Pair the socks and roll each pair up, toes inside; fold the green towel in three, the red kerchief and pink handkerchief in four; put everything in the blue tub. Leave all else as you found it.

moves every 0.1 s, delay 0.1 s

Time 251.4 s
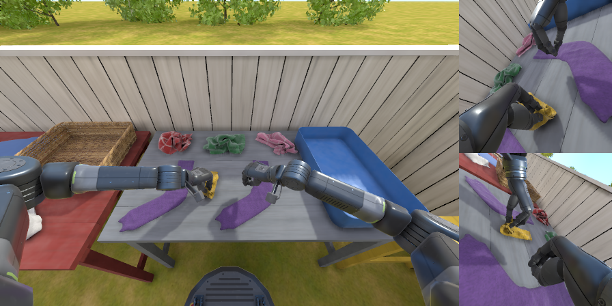C546 R519631336481597515423476559000t512544621i522550625m504551626r487551622l472553609e614591274 L477638333502600501440502420001t516461625i522445627m504446626r488453622l472451609e392561289 E500543

L503497506488493509500
L503498507488492508500
L503499507488492507500
L503499507487492507500
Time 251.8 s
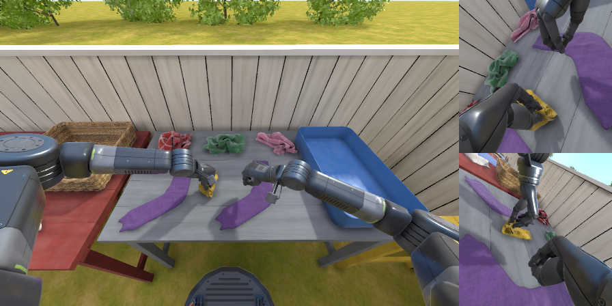C546 R519631336481597515423476559000t512544621i521550626m504551626r487551622l472553609e614591274 L478637336490598483449481416001t515461625i522446627m504446626r488453622l472451609e401554297 E500543

L503499507487492507500
Rt500501500 L503499508488492507500
L502499509488492506500
L502500509488491505500
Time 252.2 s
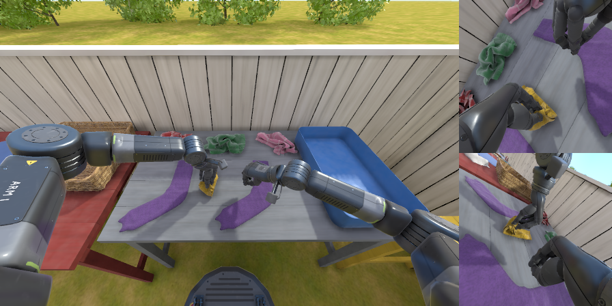C546 R519630336481597515423476559000t512544621i521550626m504551626r487551622l472553609e614591274 L479637338484592464462461416000t515461625i522446627m504446626r488453622l472451609e411553302 E500543

L502502510489489504500
L503504511491489504500
L502505509493490503500
L501503506495493502500
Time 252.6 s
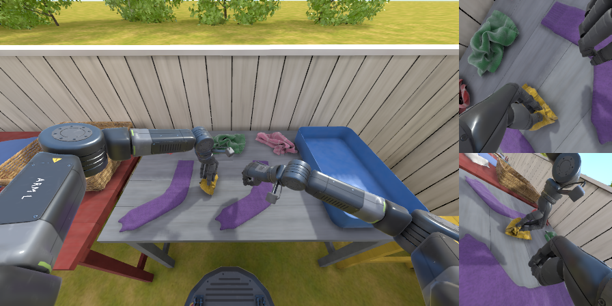C546 R519630336481597515423476559000t512544621i521550626m504551626r487551622l472553609e614591273 L480637342485584447477445420000t515461625i522446627m504446626r488453622l472451609e420556306 E500543

L500501503497496501500
hold
hold
hold
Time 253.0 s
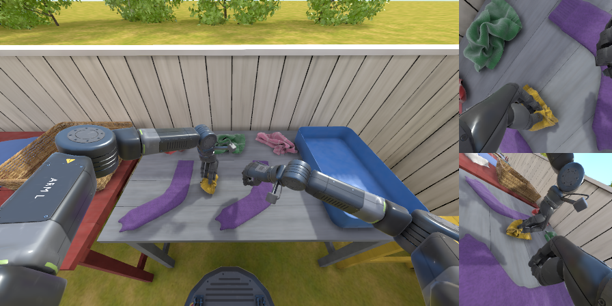C546 R519630336481597515423476559000t512544621i521550626m504551626r487551622l472553609e614591273 L481638344488580442484440421000t515461625i522446627m504446626r488453622l472451609e424557307 E500543

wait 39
L500500501500499500500
L501500503501498499500e504498502
L502500505501497499500
L503500507502496499500
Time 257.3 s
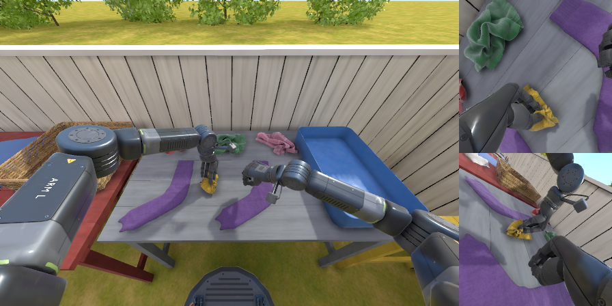C546 R519630336481597515423476559000t512544621i521550626m504551626r487551622l472553609e614591273 L481639345489581442485441421000t515461625i522446627m504446626r488453622l472451609e424557307 E500543

L503501506505496499500
L502500504509498499500
L500500502512499498500
L500500501512499498500
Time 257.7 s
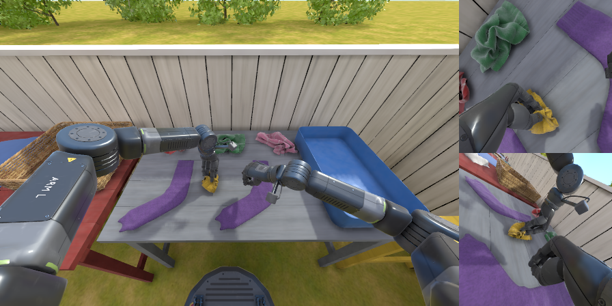C546 R519630336481597515423476559000t512544621i521550626m504551626r487551622l472553609e614591273 L482639348492585448488447416000t515461625i522446627m504446626r488453622l472451609e424556307 E500543

L500500501512499498500
L500500500512499498500
L500501499511500498500
L500500499511500498500
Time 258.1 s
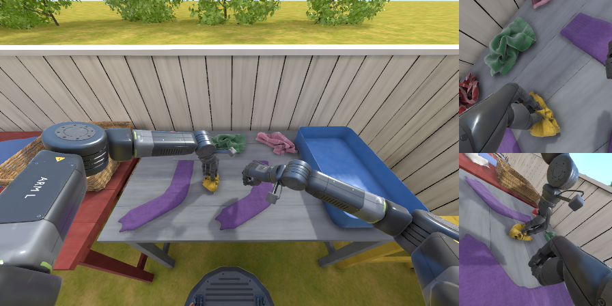C546 R519630336481597515423476559000t512544621i521550626m504551626r487551622l472553609e614591273 L483640349495593463488463408000t515461625i522446627m504446626r488453622l472451609e419555305 E500543

L500500498509500499500
Rt499500500 L499500498507500499500
Rt499500500 Le499497500
Rt499500500
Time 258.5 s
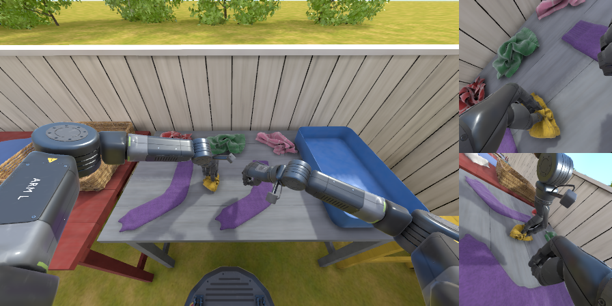C546 R519630336481597515423476559000t512544621i521550626m504551626r487551622l472553609e614591274 L483640349497597476487476404000t515461625i522445627m504445626r488453622l472451609e416554304 E500543

Rt500500501
Rt501500500
Rt500500499 L500499499501500500500
Rt500500499 L500499500503501500500t504473487i498516493m500506495r499495500l499496501
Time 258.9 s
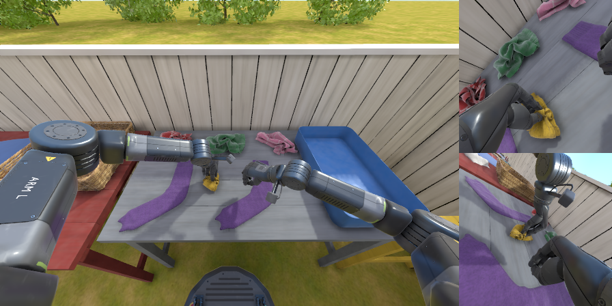C546 R519630336481597515423476559000t512544621i521551626m504551626r487551622l472553609e614591273 L483640349497597476487476404000t515461625i522445627m504445626r488453622l472451609e416553304 E500543

L500500500505502499500t501495496i499501497m500496498r499490500l499488501
L500500500506501499500t500510499i498490499m500490499r499479502l500483500
L500500501507500499500t500514500i498486500m500490500r500485501l500485500
L499499502509500499500t501515501i498488499m500491500r501490499l501493499
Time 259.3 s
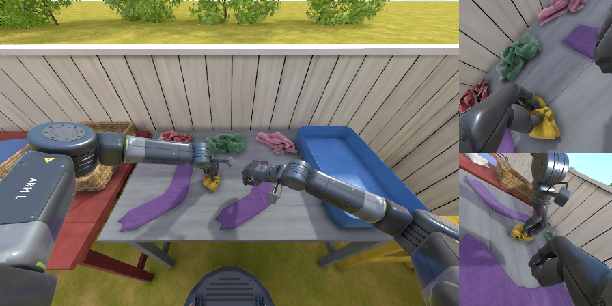C546 R519630336481597515423476559000t512544621i521550626m504551626r487551622l472553609e614591273 L483640350497599484485483403010t514464624i522440626m504438625r487438623l471438610e415554304 E500543

L500498501509500498500t501511500i499495499m500496500l501496499
Rt500501500 L500498500508500498500i500501499m500499500
L500498500508500499500t500504500m500501500
L499498500508500499500t500501500
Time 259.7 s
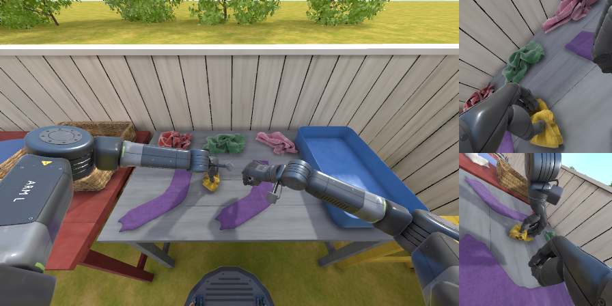C546 R519630336481597515423476559000t512544621i521550626m504551626r487551622l472553609e614591273 L483640351499600496485496401029t515477624i521433625m504432625r488433621l472432609e413555303 E500543

L500497500507500499500
L500493500506502499500t500498500
L501489498505504499500e493494497
L499486495505507498500t500497500e489491495
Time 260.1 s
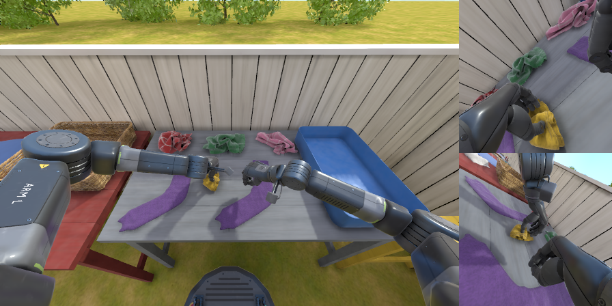C546 R519630336481597515423476559000t512544621i521550626m504551626r487551622l472553609e614591273 L483638352501600505483505402029t515477624i521434625m504433625r488433621l472431609e411557302 E500543

L498485493504510499500t500497500
L498490494503507499500
Rt500501500 L499495497t500498500
hold
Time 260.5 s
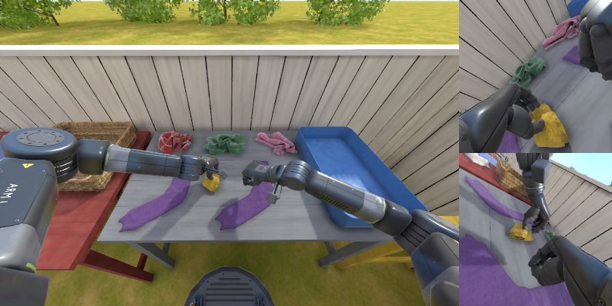C546 R519630336481597515423476559000t512544621i521550626m504551626r487551622l472553609e614591274 L483634350503599510473511404026t515474624i521434625m504433625r488433621l472431609e407554300 E500543

L500499500
hold
hold
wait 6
L499498497502503500500t500504500i500496500m500496500r500496500l500496500
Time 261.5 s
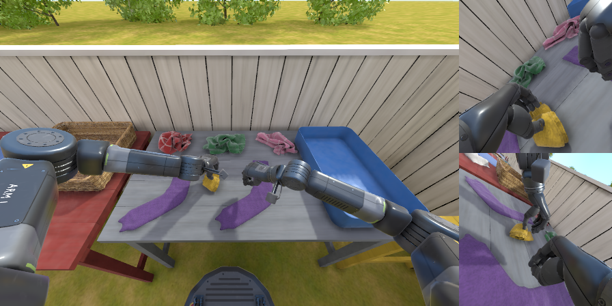C546 R519630336481597515423476559000t512544621i521550626m504551626r487551622l472553609e614591273 L483634350503599510474511404025t515473624i521434625m504433625r488433621l472431609e406554300 E500543

L498497494503505499500
L496498489505507498500m500497500
L496499486507509497500
L494500484508509497500
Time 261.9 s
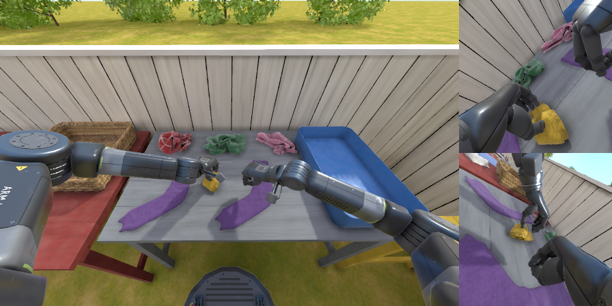C546 R519631336481597515423476559000t512544621i521550626m504551626r487551622l472553609e614591273 L483633349504599513469514406031t515476624i521430625m504430625r488429621l472428609e403555298 E500543

L493501482508509497500
L492505482508508497500
L492509483507507496500
L495514489505504497500e488517487
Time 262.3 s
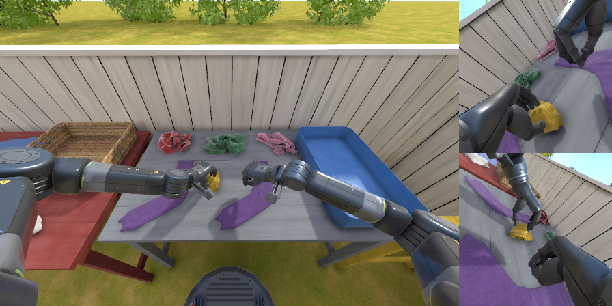C546 R519630336481597515423476559000t512544621i521550626m504551626r487551622l472553609e614591274 L480635342512596525457527414032t515477624i521430625m504430625r488429621l472428609e394561291 E500543

L498517495504502498500e497517493
L501515501e501513498
L502510503501500499500e503509500
L501505502e502504501
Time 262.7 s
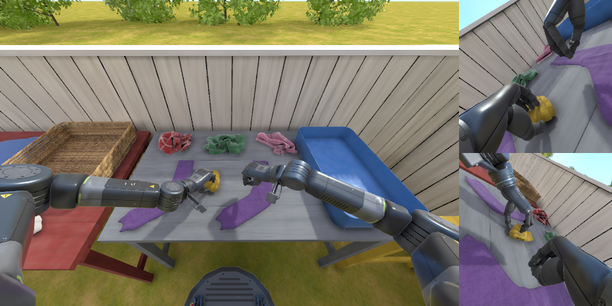C546 R519630336481597515423476559000t512544621i521550626m504551626r487551622l472553609e614591274 L479641340516594530454534418032t515477624i521430625m504430625r488429621l472428609e392568287 E500543

hold
L500500499
hold
hold
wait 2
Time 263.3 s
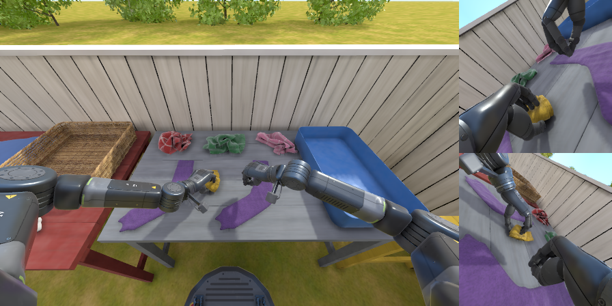C546 R519630336481597515423476559000t512544621i521550626m504551626r487551622l472553609e614591274 L479642340516594530455534418032t515477624i521430625m504430625r488429621l472428609e393569287 E500543

L501500500
hold
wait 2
L500499499501500499500t500496500i500504500m500504500r500504500l500505500
L500499500
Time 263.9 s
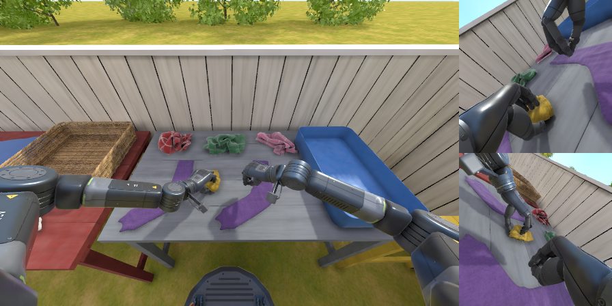C546 R519630336481597515423476559000t512544621i521550626m504551626r487551622l472553609e614591274 L480642340516594530455534418032t515477624i521430625m504430625r488429621l472428609e393569288 E500543

L500500500502500499500i500504500m500504500r500504500l500505500
L501501501503500499500t500497500i500504500m500504500r500504500l500505500
L501501501503500498500i500504500m500504500r500504500l500505500
L501500501503500497500t500497500i500504500m500504500r500504500l500505500
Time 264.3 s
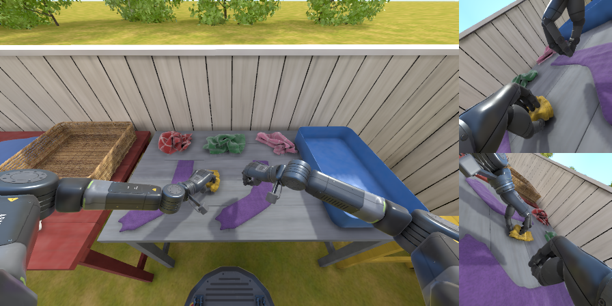C546 R519630336481597515423476559000t512544621i521550626m504551626r487551622l472553609e614591274 L480643341517593533455537419024t515473624i521434625m504434625r488433621l472433609e392571287 E500543

L500500501504500497500t499497500i500504500m500504500r500504500l500505500
L501501501504500498500t499497500i500504500m500504500r500504500l500504500
L501501501504500498500t499497500i500505500m500504500r500504500l500504500
L501501500504500498500t500496500i500505500m500504500r500505500l500504500
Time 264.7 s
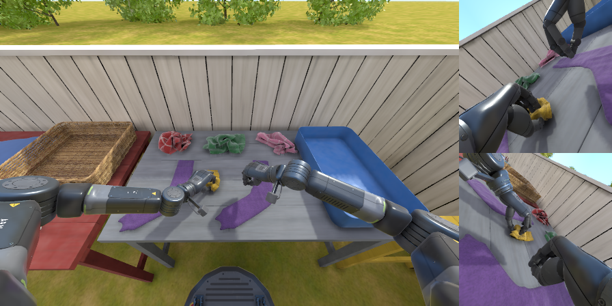C546 R519630336481597515423476559000t512544621i521550626m504551626r487551622l472553609e614591274 L481643342521590538457544421016t515470624i521439625m504439625r488439621l472440609e392574285 E500543

L500501500504500498500t500496500i500505500m500504500r500505500l500504500
Lt500495500i500506500m500505500r500505500l500505500
L499500500501500499500t500495500i500506500m500505500r500505500l500505500
Lt500494500i500507499m500505500r500505500l501505500
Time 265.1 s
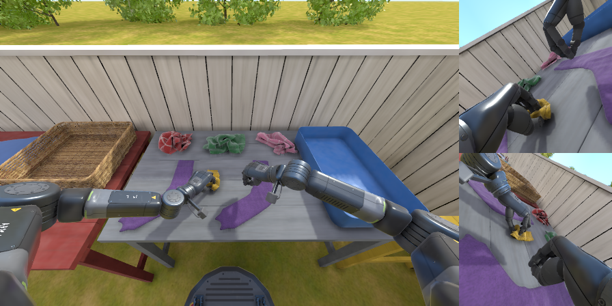C546 R519630336481597515423476559000t512544621i521550626m504551626r487551622l472553609e614591274 L481643342523588542458548423009t515468625i521444626m504443626r488444622l472446609e391577283 E500543

Lt499493499i500508498m500506499r500505500l501505500
Lt499497499i500508498m500507499r500506500
L500501500i499504499m500505499r500505500
Lt501482494i498509496m501505497
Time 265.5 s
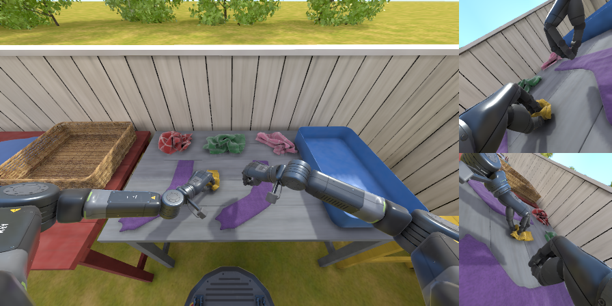C546 R519630336481597515423476559000t512544621i521550626m504551626r487551622l472553609e614591274 L481642342524587542458549423006t515468626i522448626m504446627r487450622l473451609e391577283 E500543

Lt503468488i498515493m501508495
Lt505459481i498519490m501510494
L500501500
L500498501497500502500t504460481m501510495
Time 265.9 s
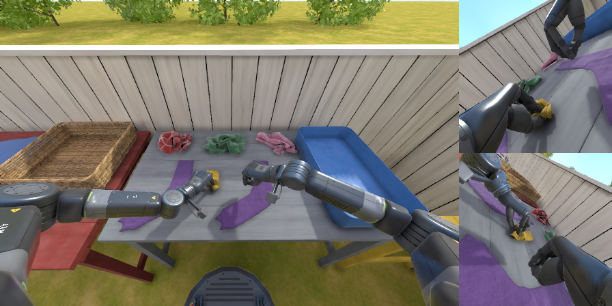C546 R519630336481597515423476559000t512544621i521550626m504551626r487551622l472553609e614591274 L481642342524587543458549423002t516465625i523448626m504447625r487452622l473451609e391577283 E500543

L501495503494499504500i497522490
L502492504491498505500
L503489505489497506500
L503486506488497507500i498524489e514465522
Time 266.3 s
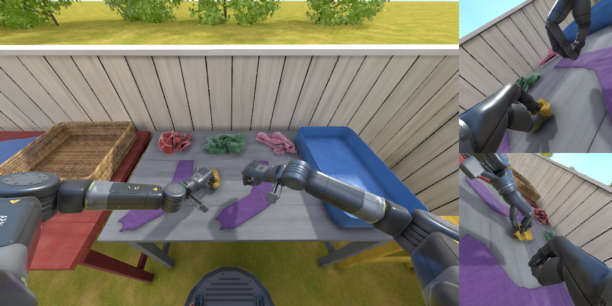C546 R519630336481597515423476559000t512544621i521550626m504551626r487551622l472553609e614591274 L481640343518592534457539418001t516463625i521446627m505447625r488452622l473451609e393572286 E500543

L503485506487498507500
L501485507487497507500
L501485507487497506500
L501484508487497506500
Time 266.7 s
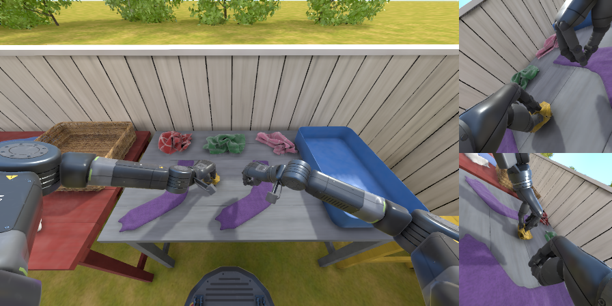C546 R519630336481597515423476559000t512544621i521550626m504551626r487551622l472553609e614591274 L481635346508598517458519411001t516463625i522447627m505447625r488453622l473451609e398558294 E500543

L501484508487497506500
L501484507487496506500
L501484506487496506500
L501483506487496506500e524469508
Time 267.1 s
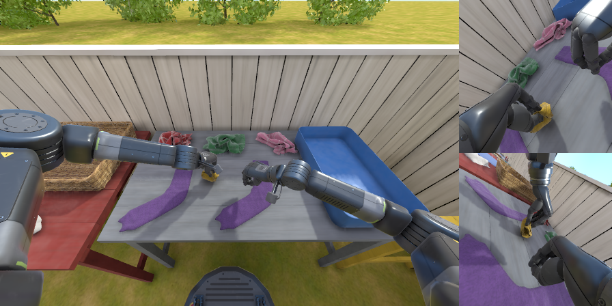C546 R519630336481597515423476559000t512544621i521550626m504551626r487551622l472553609e614591274 L482629349499600499461499408001t516463625i522447626m505447625r488453622l473451609e406544299 E500543

L501483506487496505500
L501486504490497504500
L500490502493498503500
Rt500501500 L500494500496499501500
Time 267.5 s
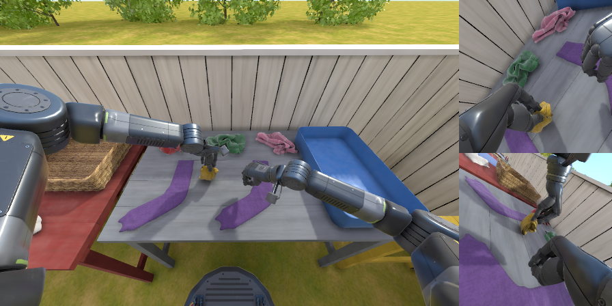C546 R519630336481597515423476559000t512544621i521550626m504551626r487551622l472553609e614591273 L482623350493598483466482408001t516463625i522447626m505447625r488453622l473451609e414535302 E500543

hold
hold
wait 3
L499499498
hold
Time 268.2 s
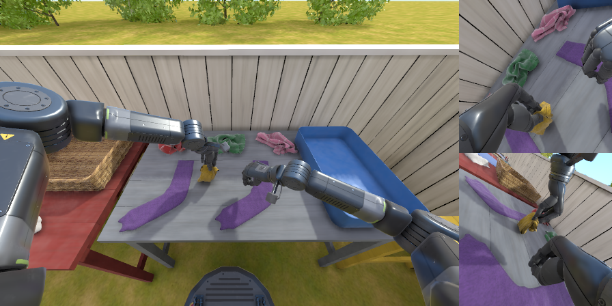C546 R519630336481597515423476559000t512544621i521550626m503551626r487551622l472553609e614591273 L482622351493598481467479408001t516463625i522447626m505447625r488453622l473451609e415534302 E500543

hold
L499499499
hold
L499497499501500500500
L500491499505500499500
L501483498509500497500
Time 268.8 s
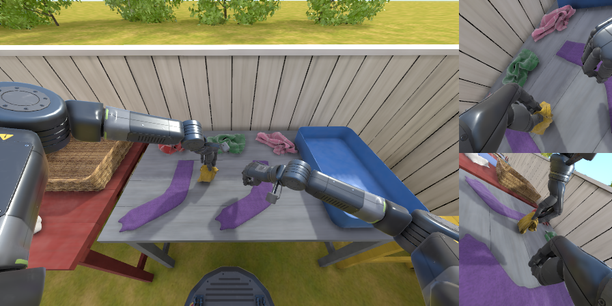C546 R519630336481597515423476559000t512544621i521550626m503551626r487551622l472553609e614591273 L481622350493598481467480408001t516463625i522447626m505447625r488453622l473451609e415534302 E500543

L502479498511500496500
L502481498510500496500e490491493
L501488499506500497500
hold
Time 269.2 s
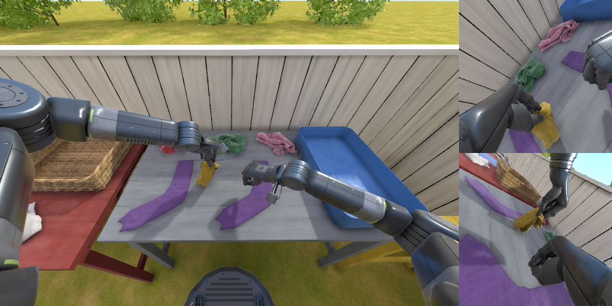C546 R519630336481597515423476559000t512544621i521550626m503551626r487551622l472553609e614591274 L482615351497600495466494406001t516463625i522447626m505447625r488453622l473451609e411530299 E500543

hold
hold
hold
hold
